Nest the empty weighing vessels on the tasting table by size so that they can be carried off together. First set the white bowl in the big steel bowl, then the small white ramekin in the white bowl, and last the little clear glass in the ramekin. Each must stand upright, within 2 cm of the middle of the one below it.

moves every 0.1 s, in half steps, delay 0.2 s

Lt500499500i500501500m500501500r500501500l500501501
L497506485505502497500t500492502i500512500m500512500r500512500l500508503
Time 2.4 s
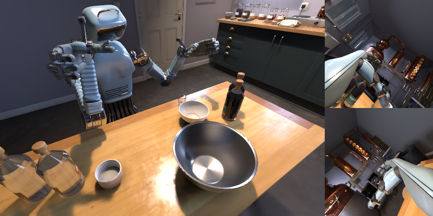C537 R459526340595495469469491405108t516523626i525655627m507655627r489656622l472656603e420607378 L548556446461498408415540535108t516477626i525345627m507345627r489344622l472344603e501636526

L493514462514504492500t500490502l500509503
L488522443523506488500t500489500i500512500m500512500r500512500l500511501
L486528430527508485500t500489499i500512500m500512500r500512500l500511499
L487534426530508483500t500489499i500512500m500512500r500512500l500511499
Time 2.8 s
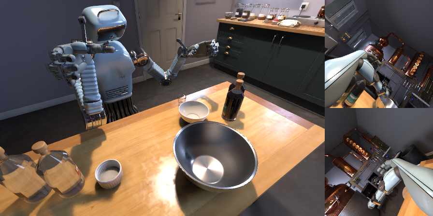C537 R459526340595495469469491405108t516523626i525655627m507655627r489656622l472656603e420607378 L547558441459506409418540540097t516469628i525356627m506356627r489355622l472353607e503635525

L489536429532508483500i500512500m500512500r500512500l500511499
L488536431532508483500t500493499i500505500m500505500r500505500l500505500
R498498502 L490538433530508483500t500491500i500505500m500505500r500505500l500504500
L491538435530508483500t500495500
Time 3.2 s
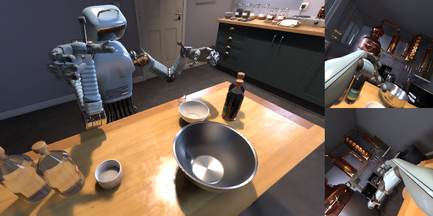C537 R459526340595495469469491405108t516523626i525655627m507655627r489656622l472656603e420607378 L545567425455531416426539554070t516457628i525370627m506370627r489370622l473368606e511628525

L493538438532508483500t500495500
L495538440532508483500t500499500i500502500
L496540444530508483500t500496500i500504500m500502500
L498538447530508483500t500498500i500500501m500501500
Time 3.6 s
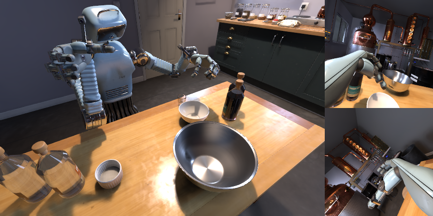C537 R459526340595495469469491405108t516523626i525655627m507655627r489656622l472656603e420607378 L543577411455555429435534568060t516450628i525374627m506373627r489373622l472370606e521619523

L497538449532508483500i500499500
L499538451530508483500m500499500
L502538454530508483500
R500500500 L504536456530508483500
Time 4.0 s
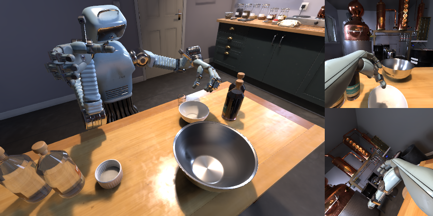C537 R459526340595495469469491405108t516523626i525655627m507655627r489656622l472656603e420607378 L543587400459574447443524579057t516448628i525374628m506374627r489373622l472370606e531606518

L504534458530508483500
L507532463530508483500
L508530465530508483500
L509526471525506484500
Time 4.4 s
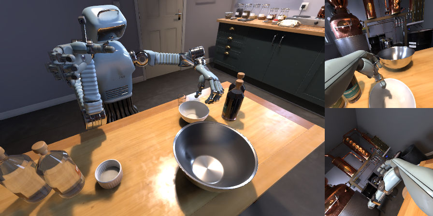C537 R459526340595495469469491405108t516523626i525655627m507655627r489656622l472656603e420607378 L544596392466589469451512587057t516448628i525374627m506374627r489373622l472370606e538592510

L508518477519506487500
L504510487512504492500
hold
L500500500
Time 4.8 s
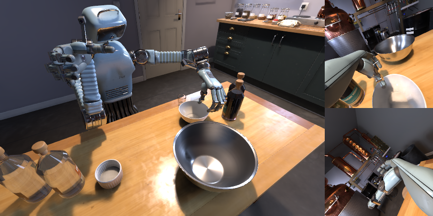C537 R459526339595496469469491405108t516523626i525655627m507655627r489656622l472656603e420607378 L547601387474596487457500590057t516448628i525374627m506374627r489373622l472370606e541584499

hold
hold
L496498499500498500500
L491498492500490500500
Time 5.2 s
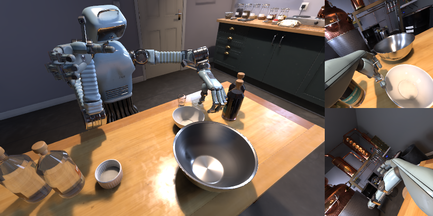C537 R459526340595495469469491405108t516523626i525655627m507655627r489656622l472656603e420607378 L547602387475596488457500590057t516448628i525374627m506374627r489373622l472370606e541584498

L484498485500482500500
L480498478500476500500
L478498476500474500500
L480498478500476500500
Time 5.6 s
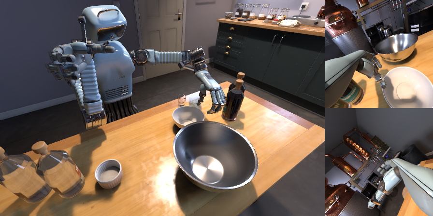C537 R459526340595495469469491405108t516523626i525655627m507655627r489656622l472656603e420607378 L545602384476596486448500585057t516448628i525374627m506374627r489373622l472370606e542584496

L482496485498482498500
L489496492498490498500
hold
hold
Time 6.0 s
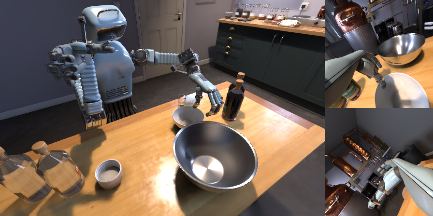C537 R459526339595495469469491405108t516523626i525655627m507655627r489656622l472656603e420607378 L541601380480596481435501576057t516448628i525374627m506374627r489373622l472370606e542585487

hold
hold
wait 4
L492526497
L485556491502500500500
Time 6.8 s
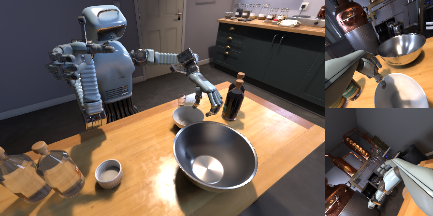C537 R459526340595495469469491405108t516523626i525655627m507655627r489656622l472656603e420607378 L541601380480596481434501575057t516448628i525374627m506374627r489373622l472370606e542585486

L484572489
L481570490
L480556498
L483538503
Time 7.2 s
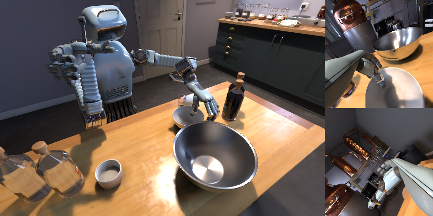C537 R459526339595496469469491405108t516523626i525655627m507655627r489656622l472656603e420607378 L538613378480596482434500575057t516448628i525374627m506374627r489373622l472370606e541591485

L489520502
L496506501500502502500
hold
L500498500500500500500
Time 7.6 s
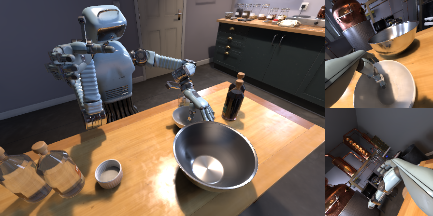C537 R459526340595495469469491405108t516523626i525655627m507655627r489656622l472656603e420607378 L535620378479596482435500576058t516448628i525374627m506374627r489373622l472370606e540596486

hold
L502496500
L508480499
L516458499
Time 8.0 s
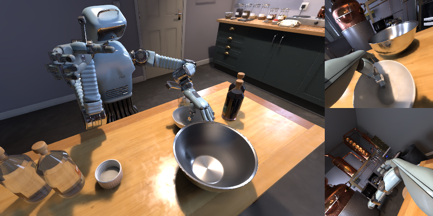C537 R459526339595495469469491405108t516523626i525655627m507655627r489656622l472656603e420607378 L535620377479596482435500576058t516448628i525374627m506374627r489373622l472370606e540596486

L519438506
L518428511
L514434511
L511446508
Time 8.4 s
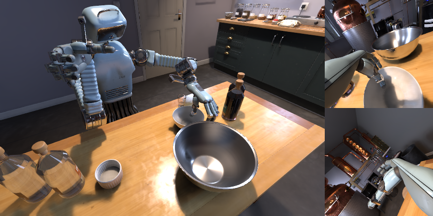C537 R459526340595495469469491405108t516523626i525655627m507655627r489656622l472656603e420607378 L539608379479596482435500576058t516448628i525374627m506374627r489373622l472370606e542589486

L505470505
hold
hold
hold
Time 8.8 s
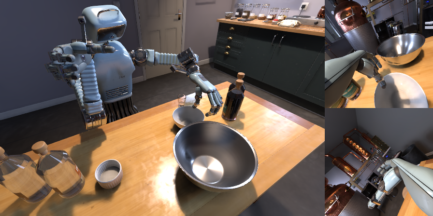C537 R459526340595495469469491405108t516523626i525655627m507655627r489656622l472656603e420607378 L541601380479596482435500576058t516448628i525374627m506374627r489373622l472370606e542586486

L491526492
L483554483
L479570482
L480570488
L480558496e494526501
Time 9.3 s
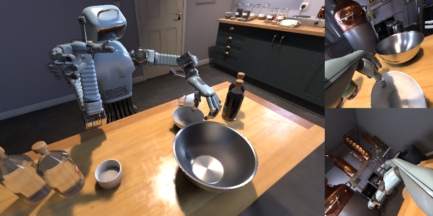C537 R459526340595496469469491405108t516523626i525655627m507655627r489656622l472656603e420607378 L539607378479596482435500576058t516448628i525374627m506374627r489373622l472370606e542589485

L484540501
L489520504
hold
hold
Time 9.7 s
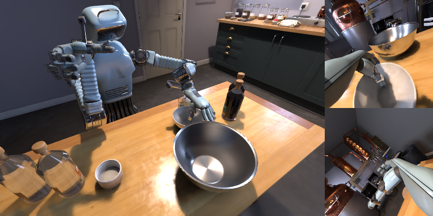C537 R459526339595495469469491405108t516523626i525655627m507655627r489656622l472656603e420607378 L535619376479596482435500576058t516448628i525374627m506374627r489373622l472370606e540596485

hold
Lt499489500i500512500m500510500r500512500l499508502
Lt499479499
Lt499479499i500510500m500510500r500511500l500507501
L500498500t501479497i500495500m500506500r500504500l501505500
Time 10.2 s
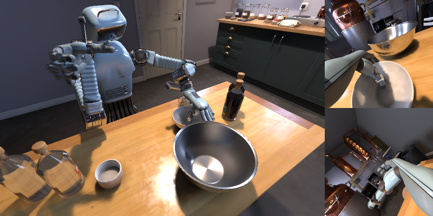C537 R459526340595495469469491405108t516523626i525655627m507655627r489656622l472656603e420607378 L535620376479596482435500576054t516446628i525376627m506376627r489375622l472372606e540596485

Lt503480495i500503500l501504499
Lt503480494i500506500l500504499
Lt504481492i500506500
Lt504481491i500503500
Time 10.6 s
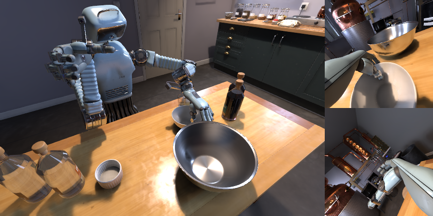C537 R459526340595495469469491405108t516523626i525655627m507655627r489656622l472656603e420607378 L535620376479596482435500576018t516419625i525381628m506386627r489386622l472381607e540596485

Lt504482489i500502499
Lt504483489i499504499
Lt504483487i499505498
Lt503484487i498508498
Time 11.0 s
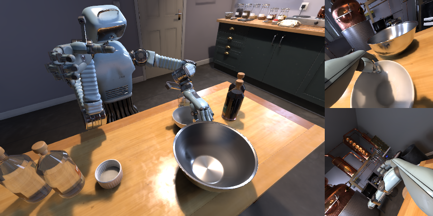C537 R459526340595495469469491405108t516523626i525655627m507655627r489656622l472656603e420607378 L535620376479596482435500576000t521398617i525385628m506387627r489386622l472383607e540596485

Lt503484486i499511498m500503499
Lt503485486m500506499
hold
L498494500
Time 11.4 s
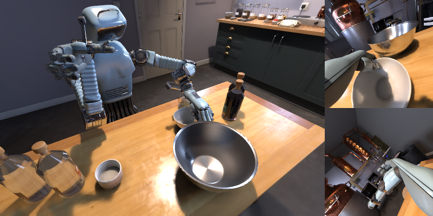C537 R459526339595495469469491405108t516523626i525655627m507655627r489656622l472656603e420607378 L535621376479596482435500576000t522390611i525382627m506383628r489386622l472383607e540596485

hold
hold
hold
L500476502
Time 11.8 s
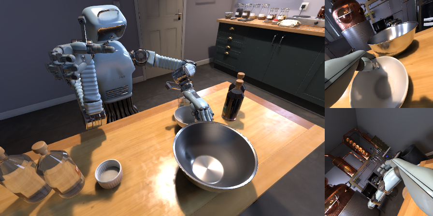C537 R459526339595495469469491405108t516523626i525655627m507655627r489656622l472656603e420607378 L535620376479596482435500576000t522388609i525382627m506384628r489386622l472383607e540596485

L500452502
L500426500
L500410500
L500402498
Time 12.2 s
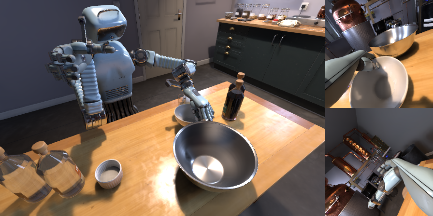C537 R459526339595495469469491405108t516523626i525655627m507655627r489656622l472656603e420607378 L535615376479596482435500576000t522387609i525382627m506384628r489386622l472383607e541594484

L499400492
L502402476
L504410458
L506432436
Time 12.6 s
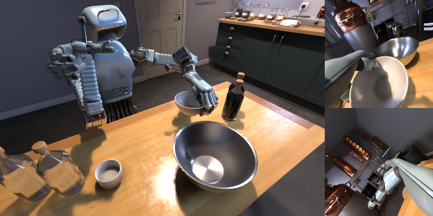C537 R459526340595495469469491405108t516523626i525655627m507655627r489656622l472656603e420607378 L535595375479596482435500576000t522387609i525382627m506384628r489386622l472383607e542585478

L509454420
L511478408
L509494404
L510508402
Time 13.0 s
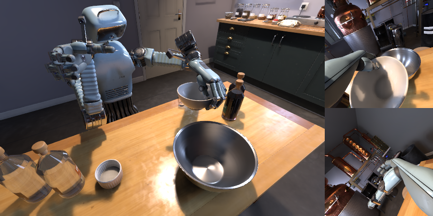C537 R459526339595496469469491405108t516523626i525655627m507655627r489656622l472656603e420607378 L537580362479596483435499576000t522387609i525382627m506384628r489386622l472383607e539578460

L510516402
L511518404
L510516410496498497500
L507514426
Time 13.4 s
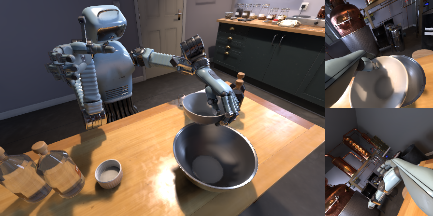C537 R459526339595496469469491405108t516523626i525655627m507655627r489656622l472656603e420607378 L539582341478596483435498576000t522387609i525382627m506384628r489386622l472383607e531576443

L506510444
L505504470
hold
L502500500
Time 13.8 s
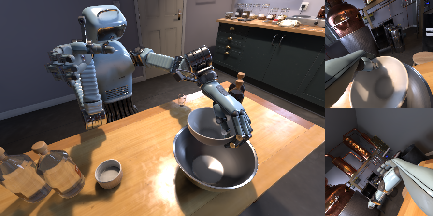C537 R459526339595496469469491405108t516523626i525655627m507655627r489656622l472656603e420607378 L541585324479596483435499576000t522387609i525382627m506384628r489386622l472383607e521573430

hold
hold
hold
L500496502
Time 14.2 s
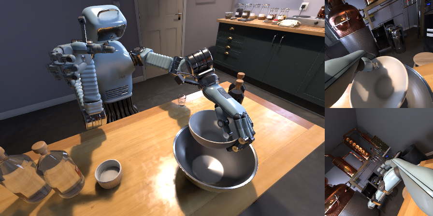C537 R459526339595495469469491405108t516523626i525655627m507655627r489656622l472656603e420607378 L542585323480596482435500576000t522387609i525382627m506384628r489386622l472383607e520573429

hold
L499496504
hold
hold
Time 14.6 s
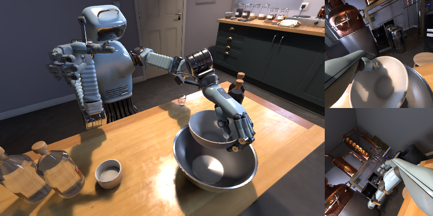C537 R459526339595495469469491405108t516523626i525655627m507655627r489656622l472656603e420607378 L542585323480596482435501576000t522387609i525382627m506384628r489386622l472383607e520573429

hold
L501522496499500496500
L504550491498498491500e506528509
L503574492499498494500
L503580496498500498500
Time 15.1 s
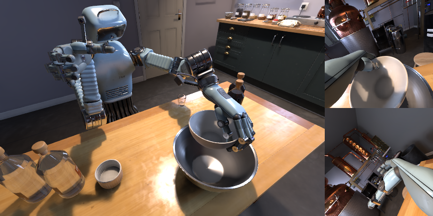C537 R459526340595495469469491405108t516523626i525655627m507655627r489656622l472656603e420607378 L542587323481596481435502576000t522387609i525382627m506384628r489386622l472383607e521575430

L500586500
L500582502500500500500
L498570502
L498556502
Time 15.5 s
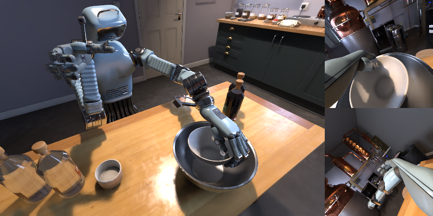C537 R459526339595496469469491405108t516523626i525655627m507655627r489656622l472656603e420607378 L543605321484597480434505575000t522387609i525382627m506384628r489386622l472383607e522585432

L498542502
L500528502
L500512502
hold
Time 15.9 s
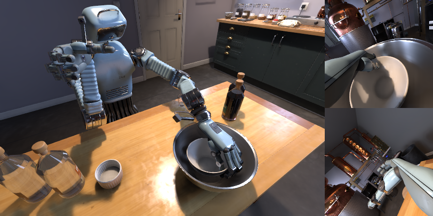C537 R459526339595496469469491405108t516523626i525655627m507655627r489656622l472656603e420607378 L543619321484597480434505575000t522387609i525382627m506384628r489386622l472383607e522592434

hold
Lt501502501i500492500m500491500r500490500l500496500
Lt503513508i499488500m500488501r500489500
Lt503519511i498488499m499488501
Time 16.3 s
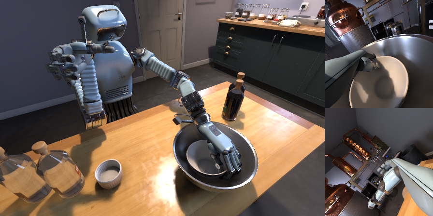C537 R459526339595495469469491405108t516523626i525655627m507655627r489656622l472656603e420607378 L543621321484597480434505575000t522387609i525382627m506384628r489386622l472383607e522594434

Lt503519511i498487499m500488500
L500502500t499513507i499488498m500494499
Lt497507503i501491499r500499500
Lt495514504i502501501m501499498l501500499
